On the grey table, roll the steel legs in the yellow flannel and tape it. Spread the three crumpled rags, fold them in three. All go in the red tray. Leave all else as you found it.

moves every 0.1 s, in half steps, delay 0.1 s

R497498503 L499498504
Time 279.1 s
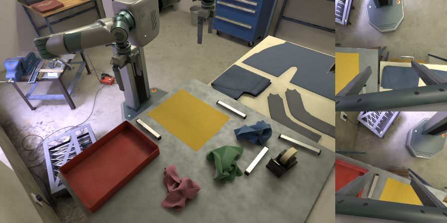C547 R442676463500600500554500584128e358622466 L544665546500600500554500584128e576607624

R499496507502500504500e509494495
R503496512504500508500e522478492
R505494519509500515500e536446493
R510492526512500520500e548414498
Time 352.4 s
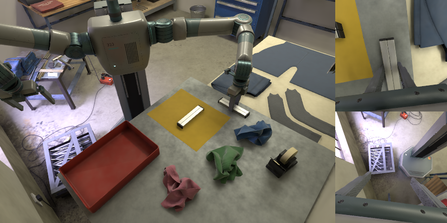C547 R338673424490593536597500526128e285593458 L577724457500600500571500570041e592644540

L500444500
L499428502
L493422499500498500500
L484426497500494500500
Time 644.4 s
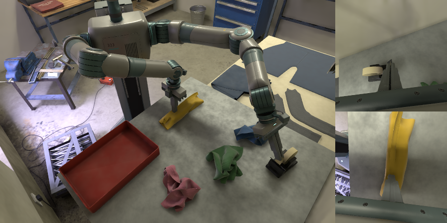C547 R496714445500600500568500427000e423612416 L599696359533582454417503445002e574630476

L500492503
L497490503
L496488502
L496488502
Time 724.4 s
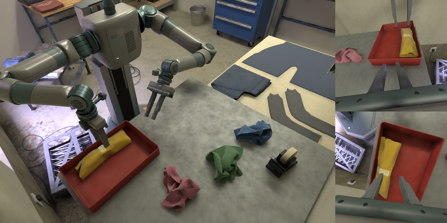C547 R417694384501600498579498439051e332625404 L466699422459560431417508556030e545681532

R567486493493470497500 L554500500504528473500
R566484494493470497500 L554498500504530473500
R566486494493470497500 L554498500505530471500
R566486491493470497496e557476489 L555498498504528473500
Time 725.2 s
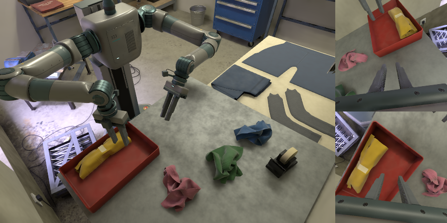C547 R441690380506599491596491472044e352618399 L485699420461577449448528581030e550661529

R567486493493470497500 L557498499505528471500
R567486493493470497500 L557498499504530473500
R566488494493470497500 L557498499504530473500
R566490494493470497500 L558498498504528473500
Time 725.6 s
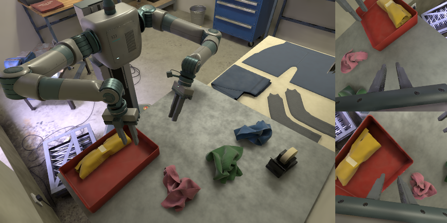C547 R451689378509599489599489488040e359617398 L494700419466583456465532588030e549656527

R567494497491470498500 L558498498505528471500
R567500497493472499497 L558498498505528471500
R565504499492474501500 L558498498505528471500
R567506500490474500500 L561498498504528473500
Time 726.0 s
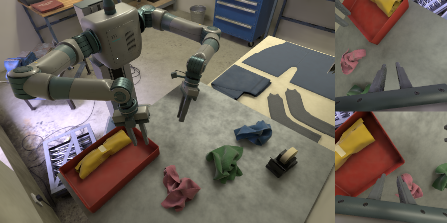C547 R462688377512598487599489505037e368616397 L503700418473589463486534593030e547651524

R566508501490474500500e563498502 L561498498504528473500
R567508503490474500500 L560498499504528473500
R567510503490474500500 L558498498504528470500
R567512503490474500500 L559496496504528470500
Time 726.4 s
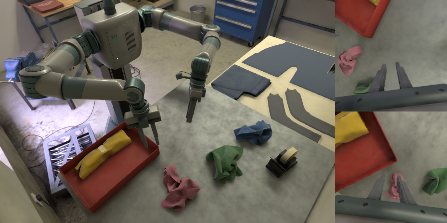C547 R474690376514598483597490522037e380616397 L515700417483594470509532594030e545645520

R566512501490474500500 L559498496504528470500
R566512501490472500497 L561496498504528473500
R567510503490472500500 L561496498504528473500
R566512504490474500500 L561496498504528473500
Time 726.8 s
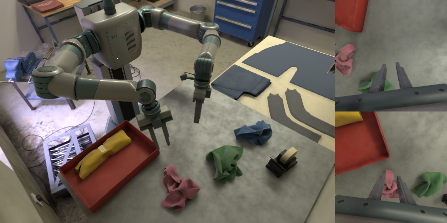C547 R485693376517597480592492538034e390618398 L525700416494596474529527592030e543641518

R566510504490474500500 L559496496505528471500
R566510501490474500500 L561494495504528470500
R566512501490474500500 L561496495505528471500
R567512503490474500500 L561496495504528473500
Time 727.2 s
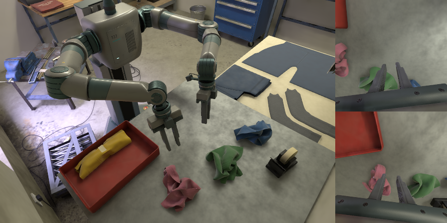C547 R496695376519596478586494551034e399620399 L535699414506597476548518586030e541638515

R567512503490474500500 L561494495504528473500
R564510503490474500500 L561494495504528473500
R562508503492476501500 L555494495503526474500
R556506504492478501497 L549496496503524477500
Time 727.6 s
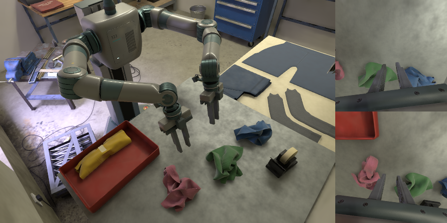C547 R506697376522595477578497563034e406622401 L544699413516596477561509578030e540637514

R543506504494484501497 L538496497502518481500
R530504504494488501500 L528496500501514486500
R516502503496492499500 L517496501500508490500
R507500503
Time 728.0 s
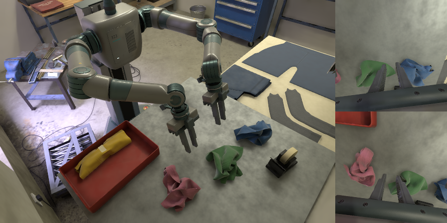C547 R514699376524594476572500570031e413624403 L550699412523594476570501571030e539636514

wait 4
R499498502
hold
hold
B503500500
B511500501
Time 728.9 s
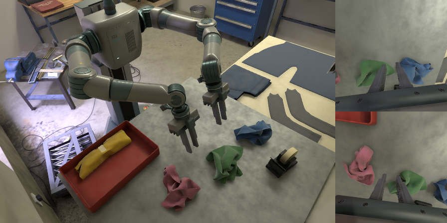C547 R514699375524594475571500571031e413624403 L551699412524594476571500571030e539635514

B523500501
B534500501
B539501502
B539501502
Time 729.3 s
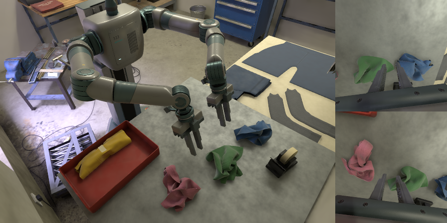C547 R520698370525594475571500571031e420624397 L557698407525594476571500571030e545636508

B534500502
B525500501
B513500501
hold
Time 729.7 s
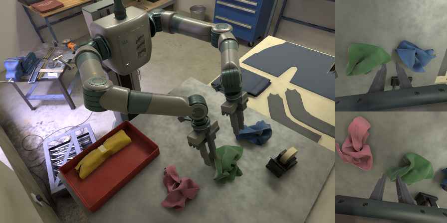C547 R532699360524594476570500571031e430624387 L569699397524594476570500571030e556635499

hold
hold
hold
hold
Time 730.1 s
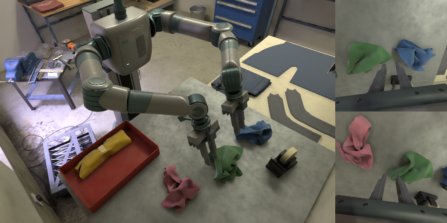C547 R532698360525594475570500571031e431624387 L568698397525594476570500571030e556635499

hold
hold
hold
hold
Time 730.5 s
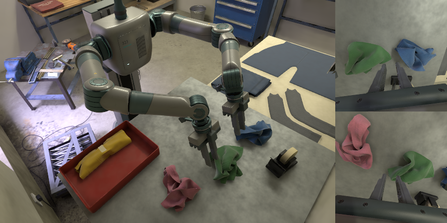C547 R532699360525594476570500571031e431624387 L569699397524594476570500571030e556635498

hold
hold
R503504500502502501500 L500506500502504501500
R506512499505504504500 L499514494502506501500
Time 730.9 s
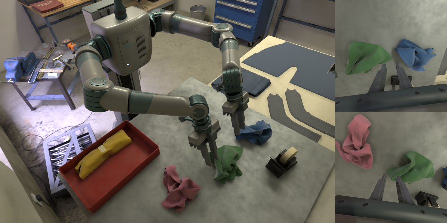C547 R532699360525594475570500571031e431624386 L569699397524594476570500571030e556635499

R511522496508508506500 L502526488503512505500
R515532491512510507497 L501538483503516505500
R519536489514512508500 L503544480505518507500
R520538488515512510500 L503546480505520507497
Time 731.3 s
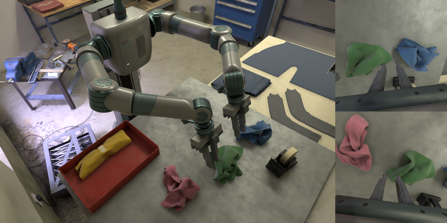C547 R534702359521595479573499569028e436627388 L569702395521595477574500567030e555638496

R519536489514512511500 L503544480505520507500
R519536489512512510500 L502544481505520507497
R516534490511510509500 L504540483505518507500
R515530491509510508497 L503536484503516505500
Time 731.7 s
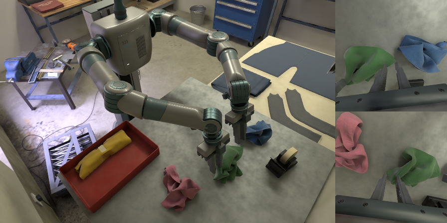C547 R537709356514598486577498563028e447633393 L570710391515596478581501558026e550643491

R511522493508508506497 L500528487503512505500
R507516498506506505500 L501520493503508503500
R504508501 L498512499
L499504502500502500500
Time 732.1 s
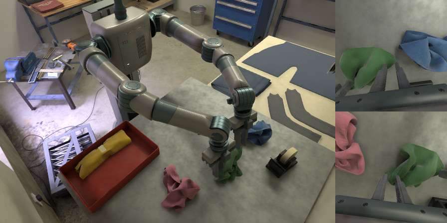C547 R540714354509599492581497559025e458640400 L570716388509597480586503551026e542647484

hold
hold
hold
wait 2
R493496505 L497498507
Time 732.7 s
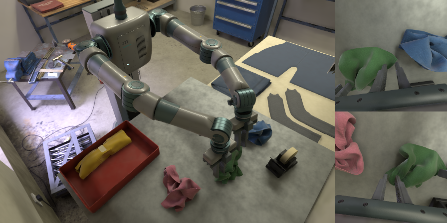C547 R540714354509599492581497559025e459640401 L570717387509597479586503551026e541648484

hold
hold
L495496506
hold
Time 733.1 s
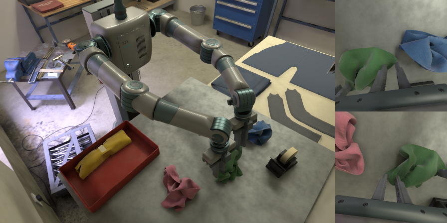C547 R540714354509599492581497559025e458640400 L570717387509597479586503551026e542648485

hold
hold
R496492505 L499498504
R495484506 L501496506500500500497
R494476508 L502496507
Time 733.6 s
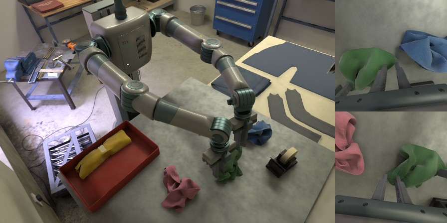C547 R540714354509599492581497559025e458640400 L570717388509597479586503551026e542647485

R490472510 L502496510
R482476513 L504496511
R472484519 L504498511
R467492522 L502498510
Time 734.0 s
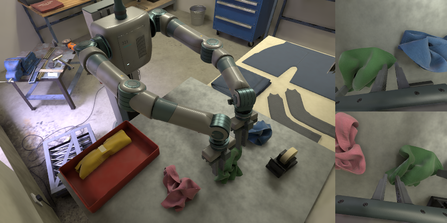C547 R539711355509599492581498559025e455637398 L571717388509597479586503551023e543647485

R464498522500500500497 L501500508500502500497
R468506521 L501502508500502500497
R474512520 L502504510
R482522516 L502504510
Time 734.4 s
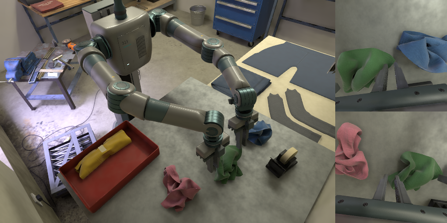C547 R533710359509599491581498559022e445634392 L572717389509597480586503550020e544648486

R486530514 L501504508
R490532512 L501504508
R491530511 L500504510
R494524508
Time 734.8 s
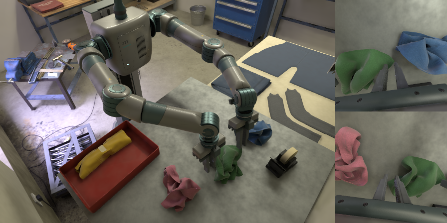C547 R531715360509599491581498559022e443636391 L572718389509597480586503550020e544648486

R495518506 L499500507
hold
hold
hold
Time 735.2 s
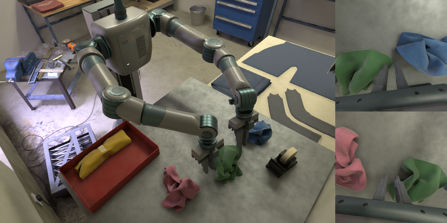C547 R530719361509599492581498559022e443638390 L573719390509597480586503550020e545649487

R497498503 L498498506
hold
hold
hold
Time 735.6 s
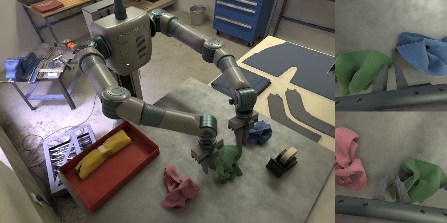C547 R530719361509599492581498559022e442638390 L572719390509597480586503550020e545649487

hold
hold
R500498503
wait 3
R503498500 L499500504
R507500495
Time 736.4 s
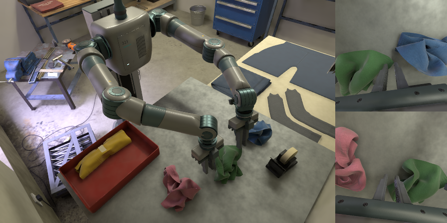C547 R530719361509599492581498559022e443638390 L572719390509597480586503550020e545649487

R510502490 L497504503498500499500
R514504488 L497506503
R517504488 L496508505
R522504489 L496508505500498500500
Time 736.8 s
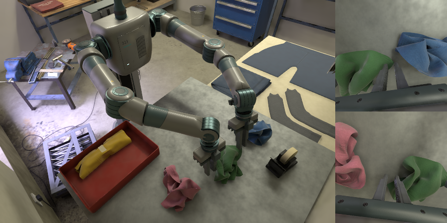C547 R533720359509599492581498559022e446640392 L572720390509597479586502550020e546649488

R522504489 L496508505
R523502490 L496506502
R520502491 L494506501
R518502494
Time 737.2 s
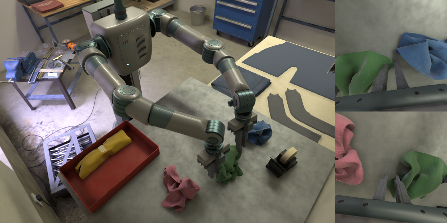C547 R536721357509599492581497559022e451641395 L572721390510597479586502551020e545650487

R511504496 L493502502
R507502498 L495500503
hold
R500498500
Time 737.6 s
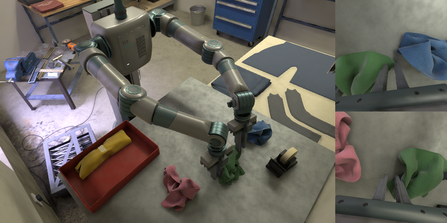C547 R539722355509599492581497559022e455643398 L571722389509597479586502551020e544650487

hold
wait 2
L496498505
L492500507
L491500505
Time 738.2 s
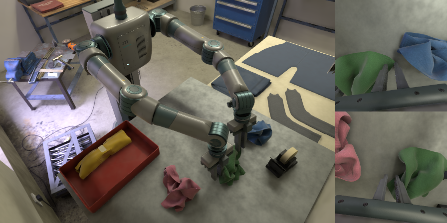C547 R539722355509599492581498559022e456644399 L571722389509597479586502551020e544650487

L492500507
L496500505
hold
hold
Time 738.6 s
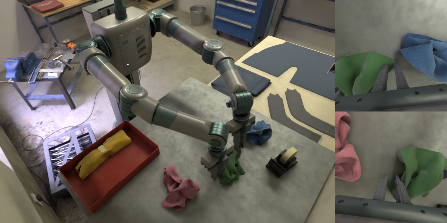C547 R539722355509599492581498559022e456644399 L570723390510597479586502551020e545651487

L497500503
L496500505498500499497
hold
L499500504
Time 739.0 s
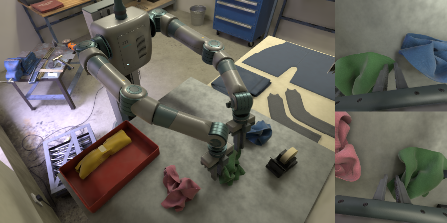C547 R539722355509599492581498559022e456644399 L570723390510597479586502551017e546651488

L499500504
L499500504500500500497
hold
L499500504500500500497
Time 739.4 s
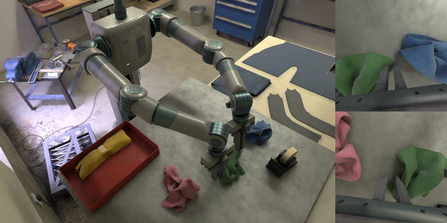C547 R539722355509599492581498559022e456644399 L570724390510597479586502551014e546651488

hold
L497500503
L497500503
hold
hold
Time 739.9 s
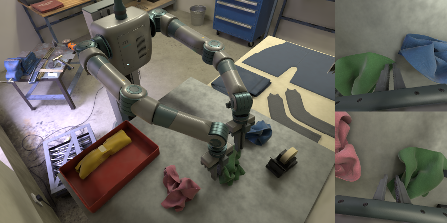C547 R539722355509599492581498559022e456644399 L570724390510597479586502551011e545651487

L499502504
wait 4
L497500503
hold
hold
hold
L498502506
hold
L499500504
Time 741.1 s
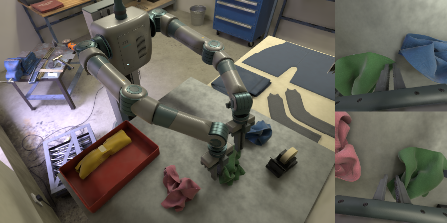C547 R539722355509599492581498559022e456644399 L570724390510597479586502551011e545651487

hold
hold
L499502504
hold
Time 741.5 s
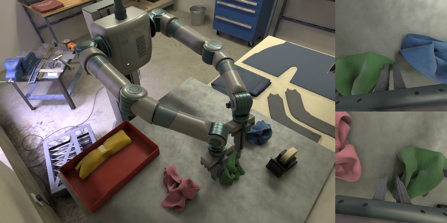C547 R539721355509599492581498559022e456644399 L570724390510597479586502551011e545651487

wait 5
L497500503
hold
L499502504
hold
hold
L499500504
hold
L499502504
hold
hold
L499500504
hold
L499502504
hold
hold
hold
L499500504
hold
L499502504
hold
hold
hold
L499500504
L499502504500500500497
hold
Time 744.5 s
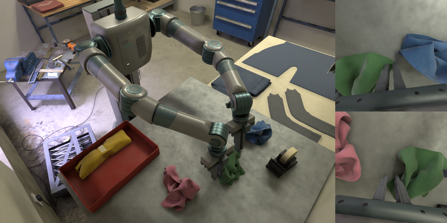C547 R539722355509599492581498559022e456644399 L570724390510597479586502551008e545651487

hold
hold
L497500503500500500497
hold
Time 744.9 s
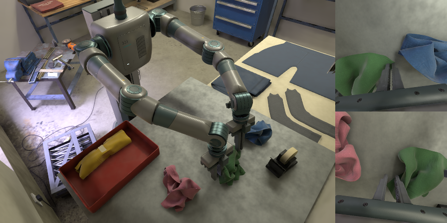C547 R539722355509599492581498559022e456644399 L570724390510597479586502551000e545651487

L497502503500500500507
hold
hold
L498500506
hold
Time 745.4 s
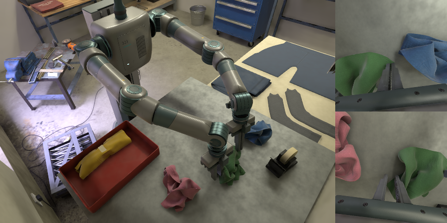C547 R539722355509599492581498559022e456644399 L570724389510597479586502551004e545651487

L499502504
L499502504
hold
hold
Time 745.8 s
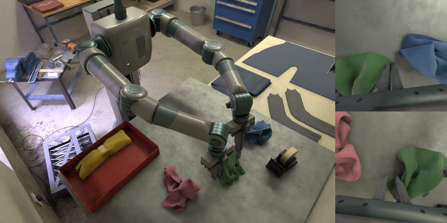C547 R539722355509599492581498559022e456644399 L570724390510597479586502551004e545651487

hold
hold
hold
L499500504
hold
L499502504
hold
hold
L499500504
hold
L499502504
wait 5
L499500504
hold
L499502504
hold
hold
hold
L499500504
hold
L499502504
hold
hold
hold
hold
L499500504
hold
L499502504
hold
hold
hold
L499500504
hold
L499502504
hold
L499502504500500500495
hold
hold
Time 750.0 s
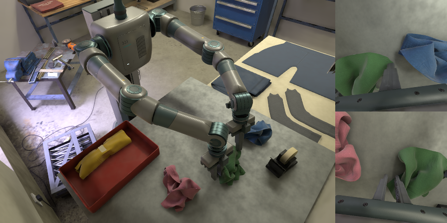C547 R539722355509599492581498559022e456644399 L570724390510597479586502551000e545651487

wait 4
L499500504
hold
hold
R493498499498508499500
R487496497498514499503
R478494490497524500503
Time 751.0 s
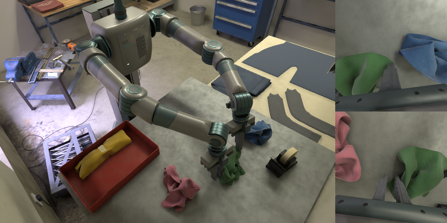C547 R538722355509599491582498557022e456644398 L570724390510597479586502551000e545651487

R473492486496532499500
R469494481494538501500
R471494479494540501504
R479496481497538497500
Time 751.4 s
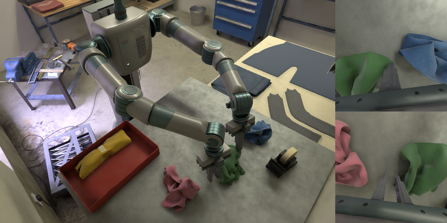C547 R534721352507599487591499542029e452642396 L570724389510597479586502551000e545651487

R485494483501538493503
R493496484503538490500
R497496485504538488503
R500498484506538489500
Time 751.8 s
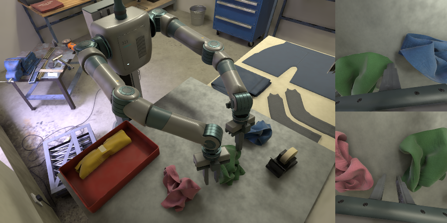C547 R532721348508599486598494518035e450642394 L570724389510597479586502551000e545651487

R500498484505538491503
R500498484505538491500
R500498487503536490500
R500498487503534490500
